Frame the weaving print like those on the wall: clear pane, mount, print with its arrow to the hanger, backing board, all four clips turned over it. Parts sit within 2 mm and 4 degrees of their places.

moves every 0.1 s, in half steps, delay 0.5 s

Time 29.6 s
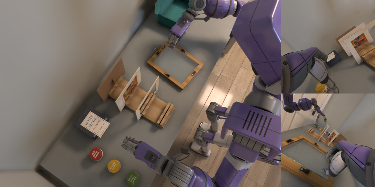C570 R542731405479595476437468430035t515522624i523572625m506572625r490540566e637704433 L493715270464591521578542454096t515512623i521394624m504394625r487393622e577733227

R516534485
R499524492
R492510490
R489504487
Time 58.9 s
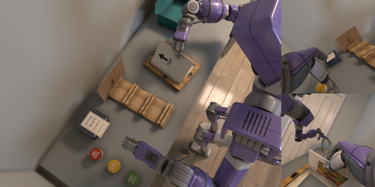C570 R543717382488580442459442429005t516538625i520559626m507556625r490534565e628706432 L493715270464591521578542454096t515512623i521394624m504394625r487393622e577733227

R508550510517512500500
R507536508508508499500
R508522510504504499500
R511508511
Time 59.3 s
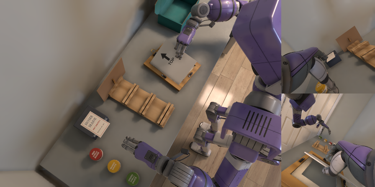C570 R547726387481590462446458427034t515523624i523572626m507571625r490539566e639701434 L493715270464591521578542454096t515512623i521394624m504394625r487393622e577733227

R511504513
R509502512
R505502509
R497500499
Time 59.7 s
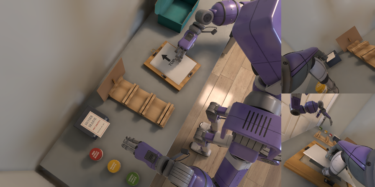C570 R550736389479594475439467428035t515522624i523572626m507572625r490540566e644701434 L493715270464591521578542454096t515512623i521394624m504394625r487393622e577733227

R492500490
R488502485t499498500
R489500487e487500501
R492492490e491494504
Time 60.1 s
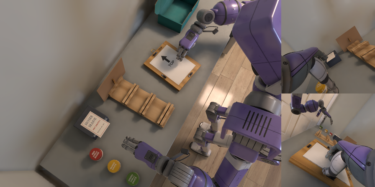C570 R552738392479595475438468428033t515523624i523572626m507572625r490540566e647700434 L493715270464591521578542454096t515512623i521394624m504394625r487393622e577733227

R496480495
R503466501
R504462505
R504474505t500501500
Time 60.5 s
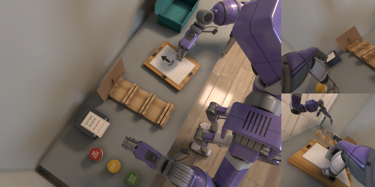C570 R550737391479595476438468428034t515522624i523572626m507572625r490540566e646701434 L493715270464591521578542454096t515512623i521394624m504394625r487393622e577733227

R501490502
hold
R500500500
R498498501t500502500i500497500m500498500
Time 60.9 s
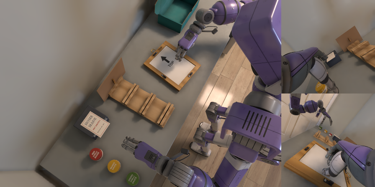C570 R550734389479595475438468428035t515521624i523572626m507572625r490540566e644699435 L493715270464591521578542454096t515512623i521394624m504394625r487393622e576734227

R489480500497504499500t501506499i500496499m500496499
R474462499497510499500t500501500i500498500m500498500
R444450500494522496500t501508499i500496499m500496499r500500499
R418448500489532494500t500498500i500501500m500501500r500501500
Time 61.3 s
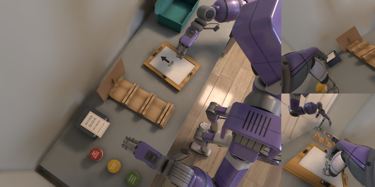C570 R550730390479595475438468428035t515522624i523572626m507572625r490540566e645698435 L493715270464591521578542454096t515512623i521394624m504394625r487393622e576734227

R403448499488536492500m500501500
R399448499490538491500t499496501r500500501e417484496
R397448499492538490500e411474492
R396448498492538490500
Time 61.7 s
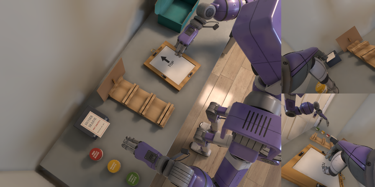C570 R547725390479595475435467432028t515525624i523569625m507569625r490540566e643697435 L493715270464591521578542454096t515512623i521394624m504394625r487393622e576734227

R395448494493540488500
R397450489495538487500
R398450480495540487500
R405458470495538487500
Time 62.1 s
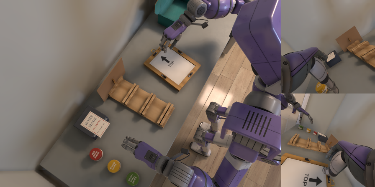C570 R527715390478594473418468453030t515524624i523569625m507569625r490540566e627696435 L493714270464591521578542454096t515512623i521394624m504394625r487393622e576733227

R412462461496538489500
R415468454496538489500
R418474444494540490500e418454433
R423482440494540490500
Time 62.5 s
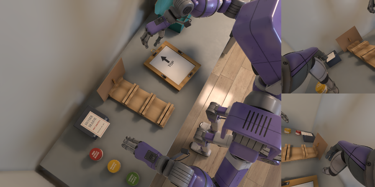C570 R506704388480595474406475478030t515524625i523569625m507569625r490540566e607689431 L493715270464591521578542454096t515512623i521394624m504394625r487393622e577733227

R431486439493540492500
R435490437491538493500
R434492435489538494500
R439498438489536494500e446466401
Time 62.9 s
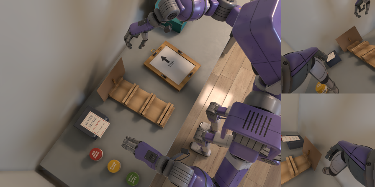C570 R487696380482595475402483506030t515524625i523569625m507569625r490540566e588681420 L493715270464591521578542454096t515512623i521394624m504394625r487393622e577733227

R453510452492530495500e467466421
R470518467494522496500e477476440
R483516485497512499500e488488468
Re496500491
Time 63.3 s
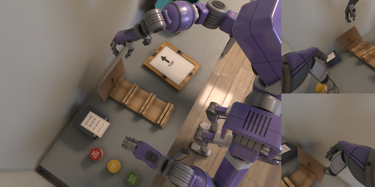C570 R473694367482595474406491533030t515524625i523570625m507569625r490540566e573673403 L493715270464591521578542454096t515512623i521394624m504394625r487393622e577733227

hold
hold
R499534498t500504500i500498500m500498500e500506504
R496562495499502498500t500506500i500496500m500496500e499516503 Le497502497
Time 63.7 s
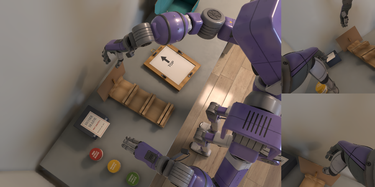C570 R465696357480594472414497551030t515524625i523570625m507569625r490540566e565667386 L493715270464591521578542454096t515512623i521394624m504394625r487393622e577733227

R494572496t500506500m500496500e497526499
R496560495t500505500i500496500m500496500
R499530496t500505500i500496500m500496500
Rt500505500i500496500m500496500
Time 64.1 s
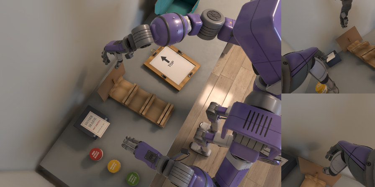C570 R464696357479594472414497551030t515524625i523569625m507569625r490540566e565667385 L493715270464591521578542454096t515512623i521394624m504394625r487393622e577733227

Rt500505500i500496500m500496500
Rt500505500i500496500m500496500
Rt500505500i500496500m500495500
Rt500505500i500496500m500495500
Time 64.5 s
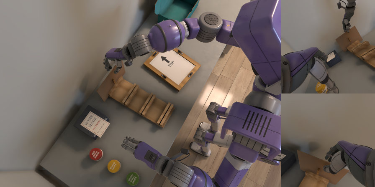C570 R463709356480594472415498552018t515531625i523565625m507564625r490540566e565671385 L493714270464591521578542454096t515512623i521394624m504394625r487393622e577733227

Rt500505500i500496500m500495500
Ri500496500m500495500
Rt500501499i500495500m499500500
Rt501509497i499497499m499496498
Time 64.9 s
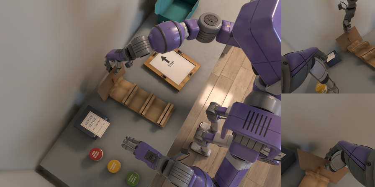C570 R463710356480594472415498552007t515537625i523560625m507559625r490540566e565672385 L493715270464591521578542454096t515512623i521394624m504394625r487393622e577733227

Rt503525489i498491496m499490494r500500497
Rt505537480i496485492m499483490
Rt505539477i496482491m499481489r500500497
Rr500500497
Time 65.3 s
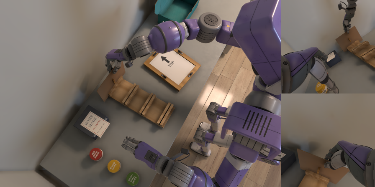C570 R463710356480594472415497552000t515540625i524556626m507555626r490540566e565672385 L493715270464591521578542454096t515512623i521394624m504394625r487393622e577733227

Rt506537478r500495500
Ri499482491
hold
Rr500497502
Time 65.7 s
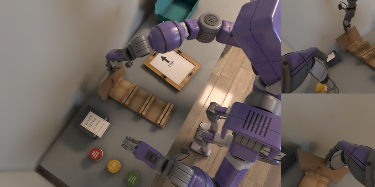C570 R463710356480594472415498552000t515543624i522555625m506555625r490540564e565672385 L493715270464591521578542454096t515512623i521394624m504394625r487393622e577733227

hold
hold
hold
hold
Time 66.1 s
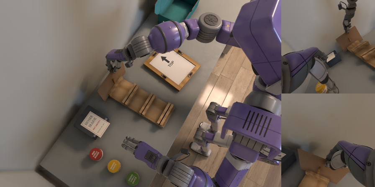C570 R463710356480594472415497552000t514543624i520555625m505554625r490536563e565672385 L493715270464591521578542454096t515512623i521394624m504394625r487393622e577733227

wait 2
R498478501
R499456503
R504444505502496499500
R514446508504492499500e510462513
R538444520505482496500e521454543 Le499500498
R561446530507474491500e537460567
R579454538506466489500e547474583
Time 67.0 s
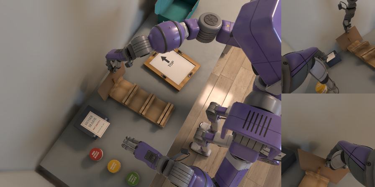C570 R463709356480594472415498552000t514543624i519555625m505554625r490533565e565672385 L493715270464591521578542454096t515512623i521394624m504394625r487393622e577733227

R589468541506464487500
R589488542502464484500
R589504542500464483500
R587518541497462482500
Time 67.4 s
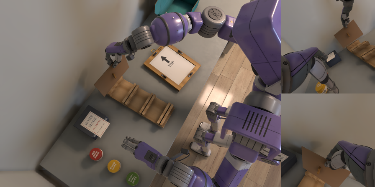C570 R467697358483595473411497546000t515543624i519556625m505553625r490533565e566664389 L493715270464591521578542454096t515512623i521394624m504394625r487393622e577733227

R579522538497464482500
R571524534496464480500
R566524532496466478500e525514527
R563524529496466478500 Le499502503
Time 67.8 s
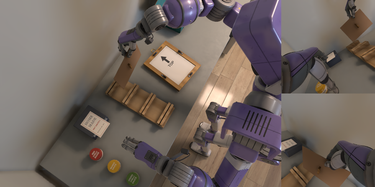C570 R484691367497597475403503524000t515543624i519556625m505553624r490533565e576661405 L493715270464591522578542454096t515512623i521394624m504394625r487393622e577733227

R558522529498466479500
R556524528500466478500
R553518525500466478500
R552522523500468478500
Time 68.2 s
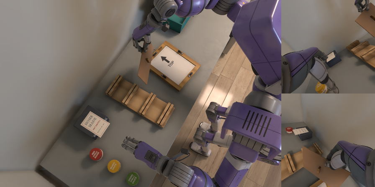C570 R501694374515596475401515499000t515543624i519556625m505553624r490533565e584665416 L493715270464591522578542454096t515512623i521394624m504394625r487393622e577733227

R547522521500468478500e500502500
R536524516502474482500
R523526510502482489500
R513518506502490493500
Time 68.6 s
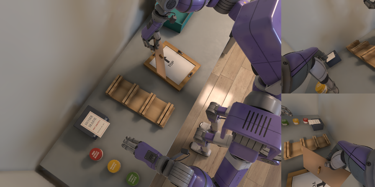C570 R514699381534592480408529476000t515543624i519556625m505553624r490533565e588668419 L493715270464591521578542454096t515512623i521394624m504394625r487393622e577734227

hold
R500500500
R500500500
R500502500497500499500
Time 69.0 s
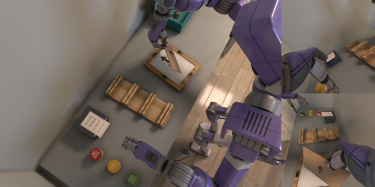C570 R524703385550586490420542457000t515543624i519556625m505553624r490533565e588670420 L493715270464591521578542454096t515512623i521394624m504394625r487393622e576734227

R499506498492492497500
R499510498485484495500
R497512497481480495500
R497516497479480495500
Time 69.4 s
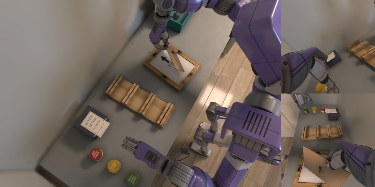C570 R526706386553584492423544454000t515543624i519556625m505553624r490533565e588671420 L493715270464591521578542454096t515512623i521394624m504394625r487393622e576734227

R499522498486486497500
R500526500
R502522499500498500500
R504516500500494500500
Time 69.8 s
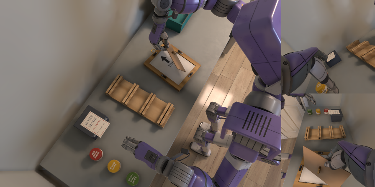C570 R526707386556583490428542445000t515543624i519556625m505553624r490533565e587672419 L493715270464591521578542454096t515512623i521394624m504394625r487393622e576734227

R513510499500484500500
R522504500500474500500
R527498502500468500500
R530498505499468498500
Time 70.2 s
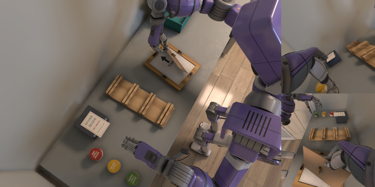C570 R526712386558581488434539436000t515543624i519556625m505553624r490533565e584676417 L493715270464591521578542454096t515512623i521394624m504394625r487393622e576734227

R526500505499474498500
R519500505500480500500
R512500504e504494505
R505502502500496500500
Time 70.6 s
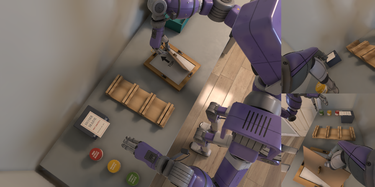C570 R529713386559581496442538428000t515543624i519556625m505553624r490533565e584678417 L493715270464591521578542454096t515512623i521394624m504394625r487393622e576734227

R500502500
hold
hold
hold
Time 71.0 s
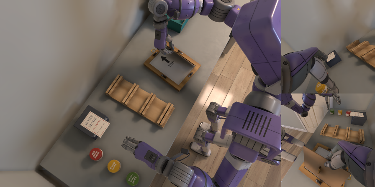C570 R534713387559581506456538419000t515543624i519556625m505553624r490533565e585678417 L493715270464591521578542454096t515512623i521394624m504394625r487393622e576734227

R501502502t502520491i500490496m500491495
R501500502t500499500i500499500m500499500
R498500501503500501500i500501500m500501500
R497502497504500505500t500499500i500502500m500502500
R492506490506502510500t500499500i500502500m500502500
R489510483509502518500t500498500i499502500m500502500
R484518474511502524500t500489500i501509500m500509500r500503500
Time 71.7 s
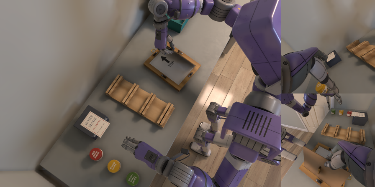C570 R534713387559581507457538418000t515543624i519556625m505553624r490533565e585678417 L493715270464591521578542454096t515512623i521394624m504394625r487393622e577733227

R479528469513502527500t500484500i501514500m501514500r500505501
R479540469513504527500t499485500i503514500m501515500r500505501
R482548470513504527500i504508500m501509500
R485554473513502527500t500496500i502503500r500502500e512520508
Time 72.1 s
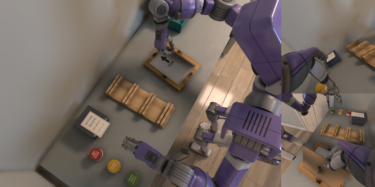C570 R533714387556582508455539420002t516540624i519559625m505556625r490533565e586678418 L493715270464591521578542454096t515512623i521394624m504394625r487393622e577733227

R487556477512502525500i502501500m501500500e512518508
R491560482510502520500e511520506
R492556486508502514500
R494540490504500509500i501499500m500499500
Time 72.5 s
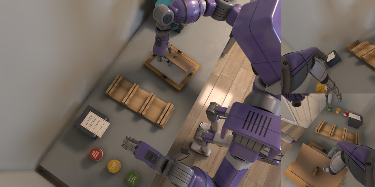C570 R529720381541590515447537424029t515526624i520572625m505569625r490538566e588679419 L493715270464591521578542454096t515512623i521394624m504394625r487393622e577733227

R494524490i501497500
R491510488501500502500i500496500
R489504487
R489502489i500499500
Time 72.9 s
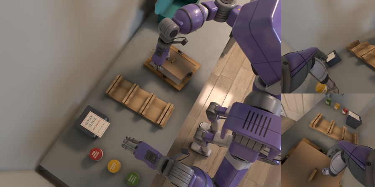C570 R526732377526594523439534428036t515522624i523575625m506573625r490540566e590684421 L493715270464591521578542454096t515512623i521394624m504394625r487393622e577734227

R493500494
R501500502
R508500510i500501500
R511504513
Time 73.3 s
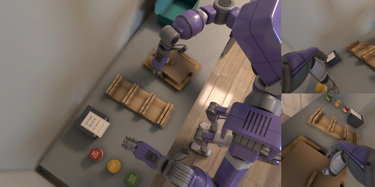C570 R524738374522595524438533429035t515522624i524572625m507572625r490540566e589687420 L493715270464591521578542454096t515512623i521394624m504394625r487393622e577733227

R511504513
R508492510
R504478505
R499464498
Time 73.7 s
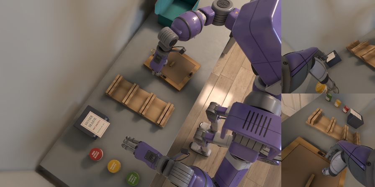C570 R523738373522594525438533429034t515522624i524571625m507572625r490540566e588687419 L493715270464591521578542454096t515512623i521394624m504394625r487393622e577733227

R496460495
R496472495
hold
hold
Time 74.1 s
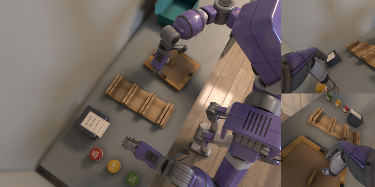C570 R525738375521595524438533429034t515522624i524571625m507572625r490540566e590687421 L493715270464591521578542454096t515512623i521394624m504394625r487393622e577734227

hold
Lt505497501i500497499m500499500
Lt534476501i501487494m500492499r500497499
Lt557446489i503478488m500478495r499488496
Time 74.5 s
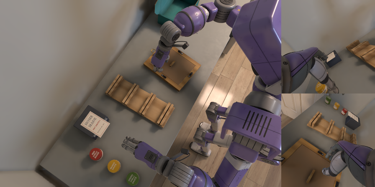C570 R524731375521595525438533429034t515522624i524571625m507572625r490540566e589684420 L493715270464591521578542454096t515512623i521394624m504394625r487393622e577733227

Lt552421469i505469477m500465486r497476488
Lt514413454i504475479m500469484r496473484
Lt484435462m501481487r497481487
Li501494493m501490491r498490492
Lt490491495i499500500m500496496
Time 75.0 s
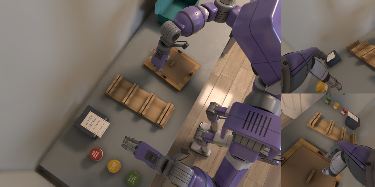C570 R524730375522595525438533429034t515522624i524571625m507572625r490540566e589684420 L493715270464591521578542454096t537499625i522387621m504388625r487391621e577733227

Lt497505505i494521516m499518512r500508505
Lt494520511i491553526m499567518r502543518
Lt484533511i493577519m501598486r505586499
Lt472542501i498566505m502580458r506585462
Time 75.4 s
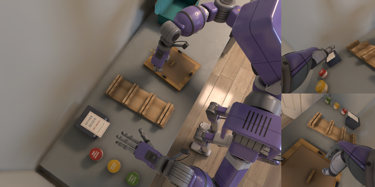C570 R524730375522595525438533429034t515522624i524571625m507572625r490540566e589684420 L493715270464591521578542454032t566404579i526361602m504353608r483362605e577733227

Lt471538494m502537457r505551447
Lt479525493i501514497
Lt490511496i500503499m501502493
Lt497502497i500503499m500500495r500500496
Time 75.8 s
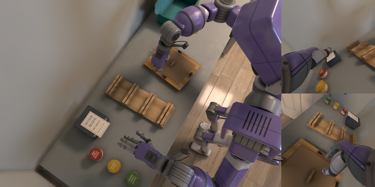C570 R524730375522595525438533429034t515522624i524571625m507572625r490540566e589684420 L493715270464591521578542454000t554411586i518398625m503397625r484389618e577733227

Rt504502500i500504501m500501500 Lt499501498m500500496
Rt528514498i501519500m500513503r500500507 Lt499501499
Rt547535486i503547491m500539502r498508532
Rt547553469i503557479m499558492r495548553 Lt499500500
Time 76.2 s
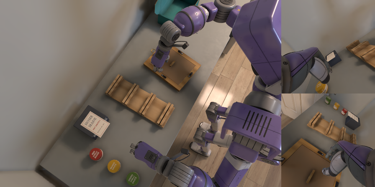C570 R524730375522595525438533429034t515522624i524571625m507572625r490540566e589684420 L493715270464591521578542454000t524454583i517449625m506456579r490460568e577734227

Rt520561457i502548474m498560479r491592532
Rt494550462m498537481r492590501
Rt487528478i500511490r499554481
Rt492509493i498500501m499502498
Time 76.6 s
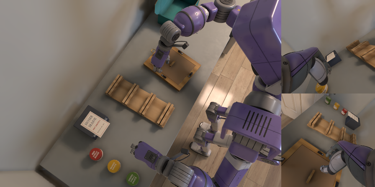C570 R524731375522595525438533429038t533529624i524584626m507580627r490539571e589684420 L493715270464591521578542454000t522456581i517453624m506457575r490460566e577734227

Rt497493506i493477519m499479512r502495504
Rt493478513i490445529m499433514r503451517
Rt483465512i493421522m501405481r506411495
Rt470457501i497431506m502425454r506417461
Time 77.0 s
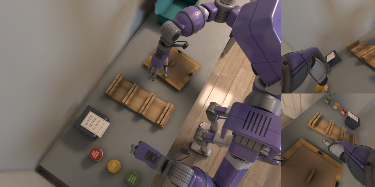C570 R524730375522595525438533429031t565597578i527641600m505646610r481631609e589684420 L493715270464591521578542454000t521456581i517453624m506457574r490460566e577733227

Rt472464495i501459497m502466455r504454450
Rt482479494i501485497
Rt491490496i500496499
Rt496497496i500498499m500500497r500500495
